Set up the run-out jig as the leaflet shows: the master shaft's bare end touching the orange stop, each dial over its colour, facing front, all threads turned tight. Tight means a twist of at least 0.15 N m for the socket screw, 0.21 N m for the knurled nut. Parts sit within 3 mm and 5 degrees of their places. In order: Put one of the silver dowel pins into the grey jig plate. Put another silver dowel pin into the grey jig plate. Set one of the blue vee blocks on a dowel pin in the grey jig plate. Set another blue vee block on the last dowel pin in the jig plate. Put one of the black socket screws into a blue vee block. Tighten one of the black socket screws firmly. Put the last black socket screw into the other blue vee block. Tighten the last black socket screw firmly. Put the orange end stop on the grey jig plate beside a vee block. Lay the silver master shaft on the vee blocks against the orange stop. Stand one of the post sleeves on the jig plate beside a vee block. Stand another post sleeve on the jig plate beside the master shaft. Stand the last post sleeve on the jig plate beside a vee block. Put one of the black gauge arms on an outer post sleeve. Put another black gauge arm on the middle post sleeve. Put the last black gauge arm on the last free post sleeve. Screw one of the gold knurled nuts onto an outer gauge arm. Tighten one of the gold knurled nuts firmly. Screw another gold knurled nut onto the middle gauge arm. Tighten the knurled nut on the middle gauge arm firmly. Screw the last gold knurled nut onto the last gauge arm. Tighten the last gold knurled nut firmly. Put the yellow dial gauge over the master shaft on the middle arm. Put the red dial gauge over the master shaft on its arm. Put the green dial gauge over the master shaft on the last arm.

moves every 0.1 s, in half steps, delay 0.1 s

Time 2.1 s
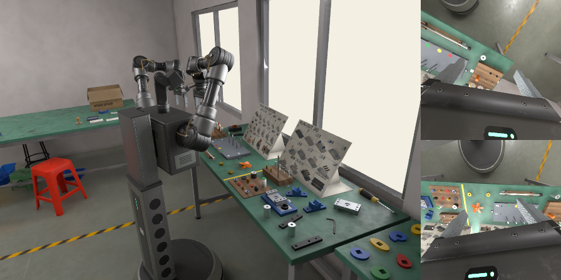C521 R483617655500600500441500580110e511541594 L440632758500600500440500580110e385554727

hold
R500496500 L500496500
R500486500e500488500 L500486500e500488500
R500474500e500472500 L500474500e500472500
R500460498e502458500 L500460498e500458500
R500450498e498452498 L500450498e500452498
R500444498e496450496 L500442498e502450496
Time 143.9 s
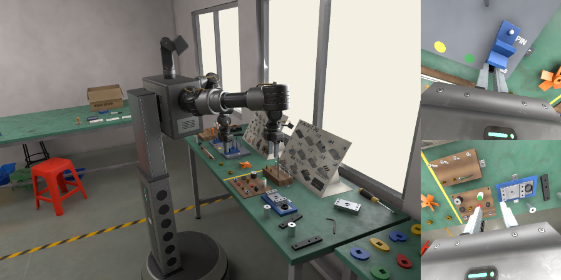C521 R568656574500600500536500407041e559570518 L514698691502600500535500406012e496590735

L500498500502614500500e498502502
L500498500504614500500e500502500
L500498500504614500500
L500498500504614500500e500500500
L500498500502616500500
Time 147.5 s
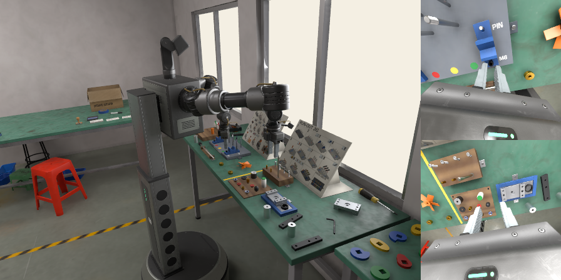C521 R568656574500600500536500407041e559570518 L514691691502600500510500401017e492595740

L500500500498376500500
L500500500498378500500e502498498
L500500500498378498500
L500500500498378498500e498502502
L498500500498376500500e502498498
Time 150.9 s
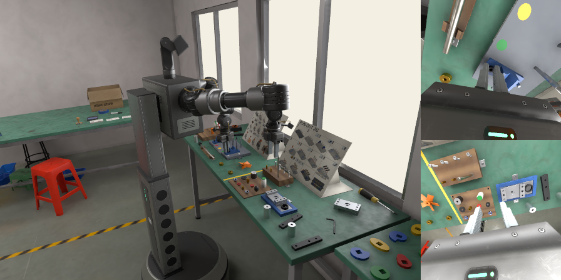C521 R568656574500600500536500407041e559570518 L514698691502600500589498547012e494594737

L500502500504614500500
L500502500504614500500e513474485
L500502500502614500500e508482492
L500502500502614500500e502494498
L500502500502616500500e500500500
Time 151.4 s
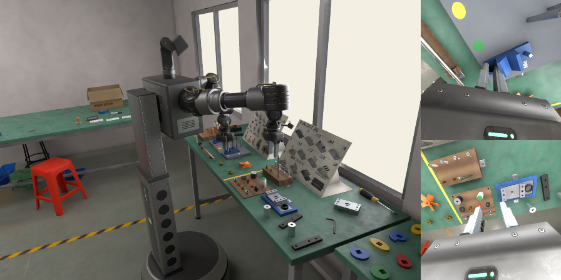C521 R568656574500600500536500407041e559570518 L514698691502600500587498451012e496590735

L500502500502614500500e498506502
L500502500504616500500
L500500500504614500500e500502500
L500500500502616500500
L500500500502614502500e500500500
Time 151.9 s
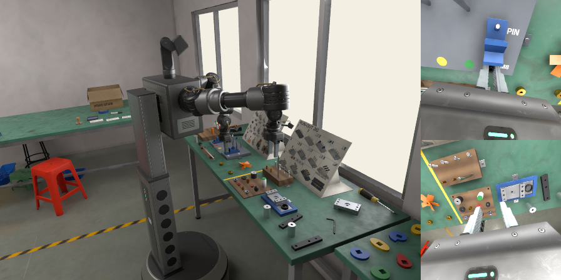C521 R568656574500600500536500407041e559570518 L514698691502600501506501400012e496590735

L500500500502614500500e500504498
L500500500502614500500
L500500500502614500500e498504502
L500500500504614500500
L500500500504614500500e498508502
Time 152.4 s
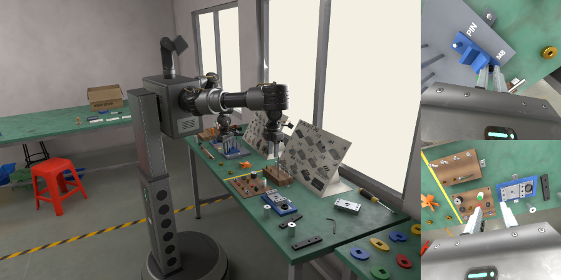C521 R568656574500600500536500407041e559570518 L514698691502600500419502441012e496590735

L500500500502614500500
L500500500502614500500
L500500500502616500500e500500500
L500500500504614500500
L500500500502608500510
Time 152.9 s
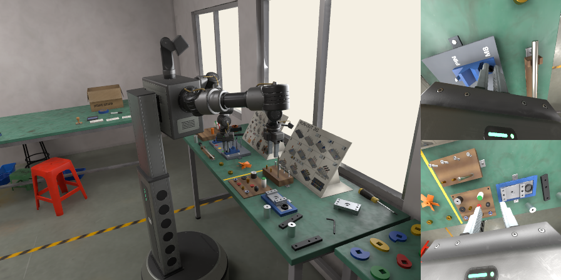C521 R568656574500600500536500407041e559570518 L515698691502600500407502536012e496590735

L500500500502570500505
hold
hold
hold
hold
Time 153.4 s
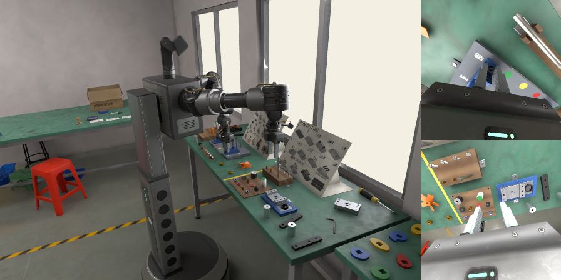C521 R568656574500600500536500407041e559570518 L515699691503600501429501570017e497588734

hold
hold
L498474500
L498452500
L500458500
L500482500500494502500
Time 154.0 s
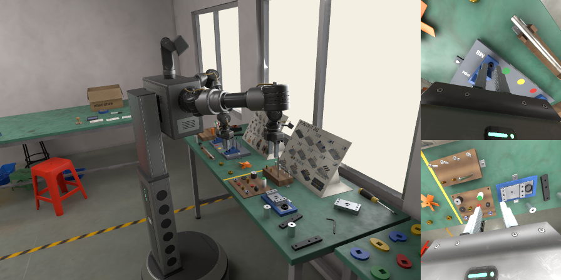C521 R568656574500600500536500407041e559570518 L514692691503600501428502570017e496583734

L500496500498454500500
L500500500498408500500
L498500502498382500500
L500500500498378500500
L500500500498376498500
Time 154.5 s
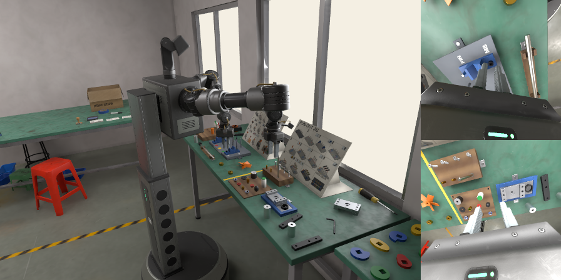C521 R568656575500600500536500407041e559570518 L514691691502600501400502505017e495587737

L500500500498374498500
L500500500498376498500
L500500500496378500500
L500500500496378500500e492520506
L500500500498374500500
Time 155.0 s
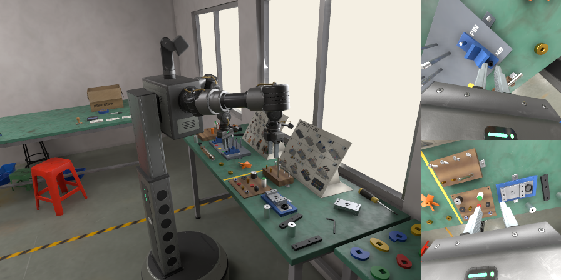C521 R568656574500600500536500407041e559570518 L514691691502600500448501414017e492593740

L500500500498376498500
L498500500498376498500
L498500500498376500500e496508504
L500500502498378500500e504494496
L502500500498376500500
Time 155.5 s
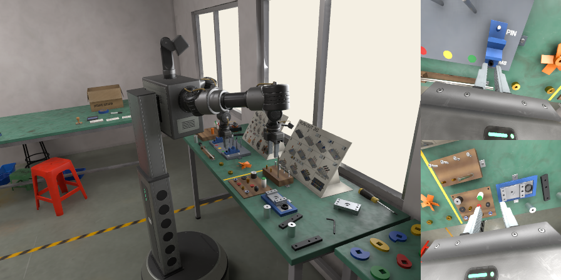C521 R568656575500600500536500407041e559570518 L514691691502600500551499414017e491596741

L500500500498378500500e500502500
L498502500498376500500e502494500
L500500500498376498500
L500500500498378498500e500500500
L498500500498378500500e502494500
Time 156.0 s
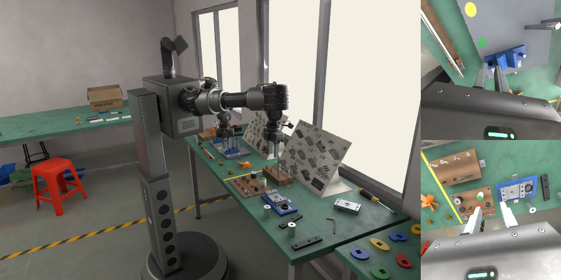C521 R568656574500600500536500407041e559570518 L515692691503600501600497504017e491597741

L500498500496378500500
L500500500496376500500e496504504
L500500500498378500500e504494496
L500500500498378500500
L500500500498378498500e496512502
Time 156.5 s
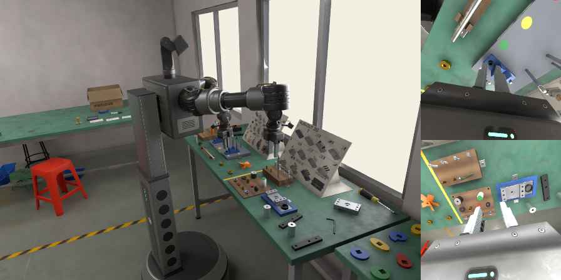C521 R568656575500600500536500407041e559570518 L515692691502600501544499590017e491596740

L500500500498384498500
L498502500498424500500
L498508502
L500524500
L500540500
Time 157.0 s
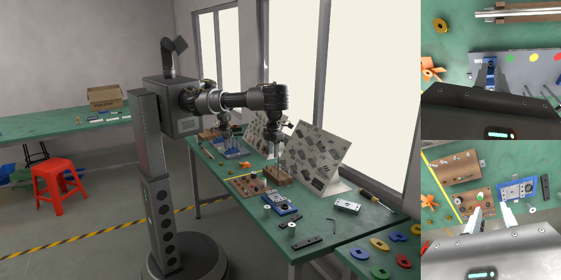C521 R568656574500600500536500407041e559570518 L514694691502600501491500600017e490601741

L500536498
L498522500500500500483
hold
hold
hold
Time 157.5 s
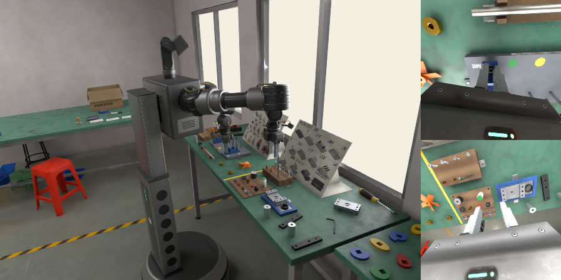C521 R568656574500600500536500407041e559570518 L514699691502600501491500600012e490605740

hold
hold
L500498500500544500500e506484498
L500498500502588500500
L500498500502612500500
L500498500502614500500
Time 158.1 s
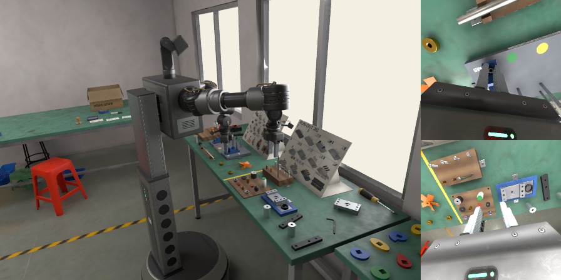C521 R568656574500600500536500407041e559570518 L514699691502600500538499593012e491602740

L500498500504616500500e513474489
L500498500504614500500
L500498500504616500500
L500498500502616500500e511474489
L500498500502614500500
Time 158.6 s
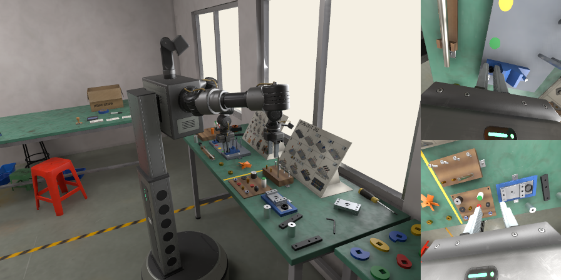C521 R568656574500600500536500407041e559570518 L514699691502600500598498518012e493596738

L500498498504614500500
L500498500504614500500e513472485
L500498500502616500500
L498498500502616500500e504488496
L498498500504614500500
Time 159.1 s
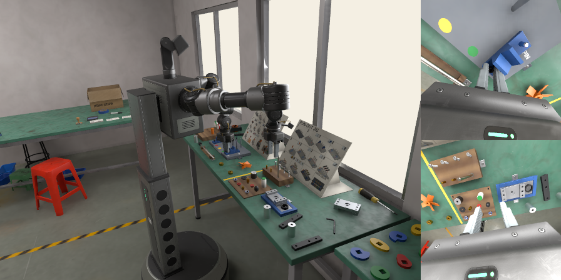C521 R568656574500600500536500407041e559570518 L515699691502600500568499427012e496590735

L498498500504612500500e500500500
L498498500502614502500e498502502
L498498500502614502500
L498498500502614502500e500500500
L498498500504614500500
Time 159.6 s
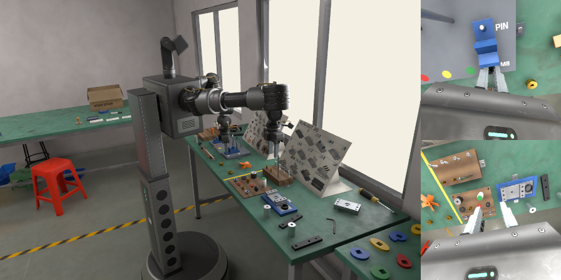C521 R568656574500600500536500407041e559570518 L515699691502600500476501403012e496590735

L498498500504614500500e496506506
L498498500504614500500
L498498500502614502500e498504502
L498498500502614502500e500498500
L498498500502614500500e500498500
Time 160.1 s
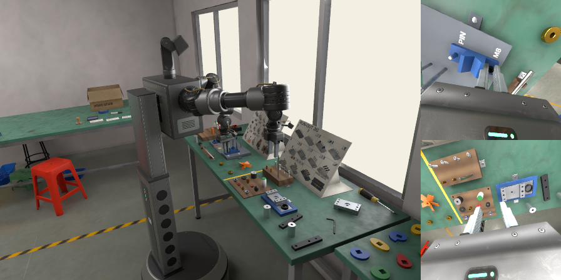C521 R568656574500600500536500407041e559570518 L515699691502600500406502467012e496591735

L498498502502616500500e498502502
L500498502504614500500
L500498502504614500500
L500498502504606500510
L500498502502572500505
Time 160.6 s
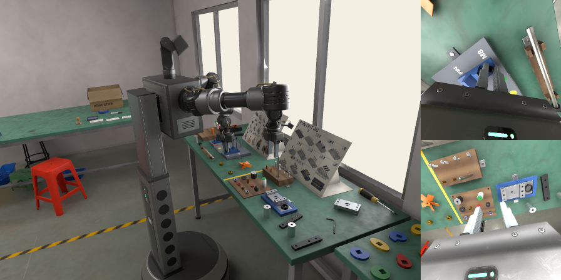C521 R568656574500600500536500407041e559570518 L514699691502600501420501560012e497589733

hold
hold
hold
hold
hold
hold
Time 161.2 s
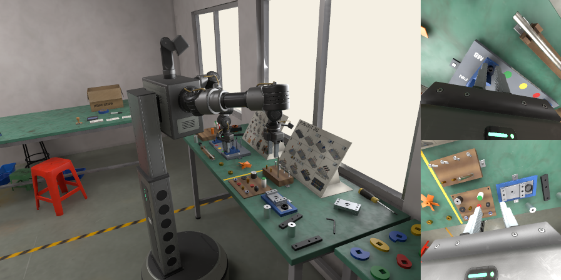C521 R568656574500600500536500407041e559570518 L514699691502600501429501570017e497588733

hold
L498474500
L498452500
L500456500
L500480498500492500500
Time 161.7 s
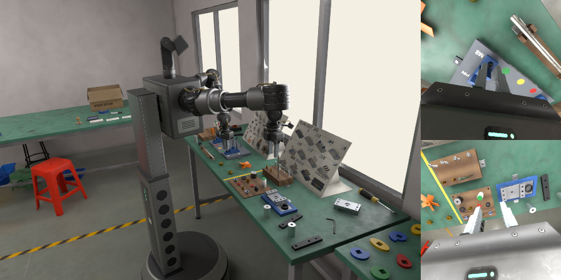C521 R568656574500600500536500407041e559570518 L514692691503600501428501570017e497582734

L500496500498454500500
L500500500498410500500
L500502500498384500500
L500500502498378500500
L500500500498374498500e493520510
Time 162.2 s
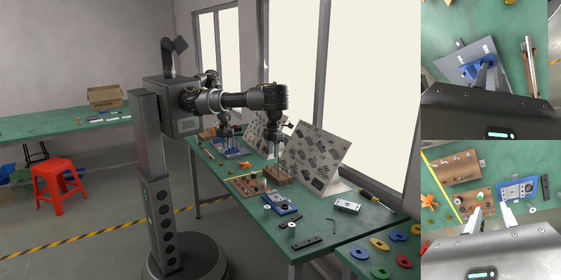C521 R568656574500600500536500407041e559570518 L514692691502600501400502504017e495587737

L500500500498378498500
L500500500498378498500
L500500502496376500500
L500500500496376500500
L500500500498378498500e494520504
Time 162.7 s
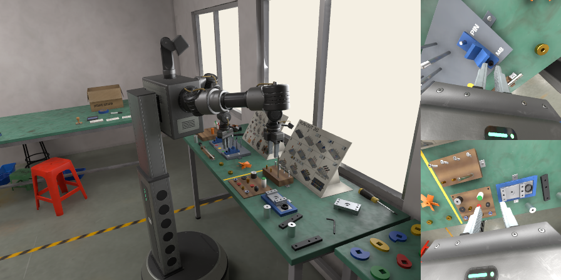C521 R568656574500600500536500407041e559570518 L514692691502600500449501414017e493592740

L500500500498376498500
L500500500498378500500
L500500500498376500500
L500500500498376500500e498512500
L498500500498378498500e504494496
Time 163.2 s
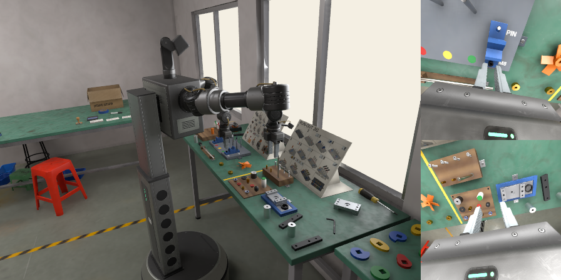C521 R568656574500600500536500407041e559570518 L515692691502600501551499414017e491597741

L498500498498376500500
L500500498498376500500e498506502
L500500500496376500500e500498500
L500500502498376498500
L500500500498378498500e500500500
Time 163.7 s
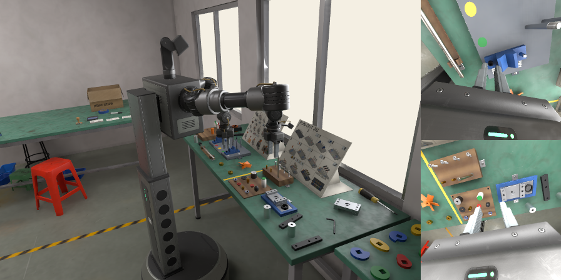C521 R568656574500600500536500407041e559570518 L515692691502600501600498503017e491597741

L498500500498376500500e502494500
L500498500496378500500
L500500500496376500500e498508500
L500500500498378500500e502492500
L500500500498378500500
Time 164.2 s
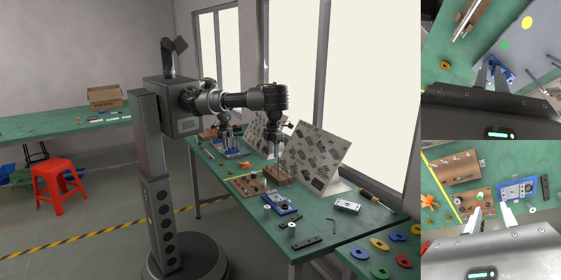C521 R568656574500600500536500407041e559570518 L514692691502600501544499590017e491597740

L500500500498384498500e498508500
L498504500498424498500
L498508500
L498524500
L500538502500500500500
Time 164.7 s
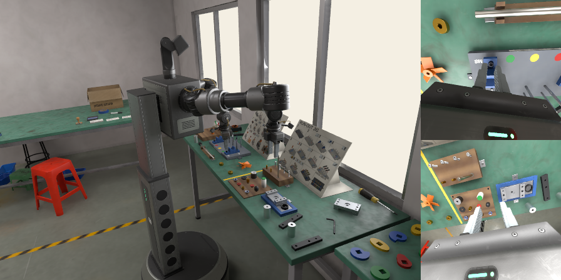C521 R568656574500600500536500407041e559570518 L514694691503600501491500600017e490600741

L500536500
L500522500500500500483
L500508500
hold
hold
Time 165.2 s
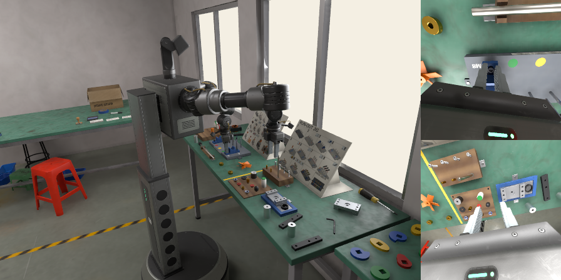C521 R568656574500600500536500407041e559570518 L514699691502600501491500600013e490604740

hold
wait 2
L500500500502544500500
L500500500502588500500e510480494
L500500500502612502500
L500500500504614502500
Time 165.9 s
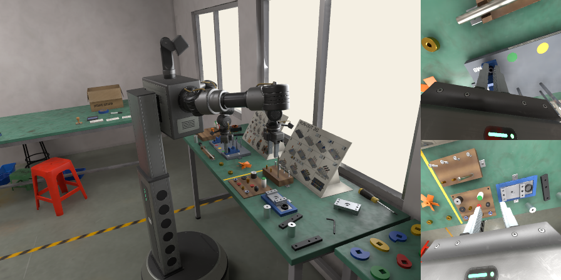C521 R568656574500600500536500407041e559570518 L514699691502600500537499593012e491601739

L500500500504616500500e513472489
L500500500502616500500
L500500500502616500500
L500500500504614500500
L500500500504614500500e513476485
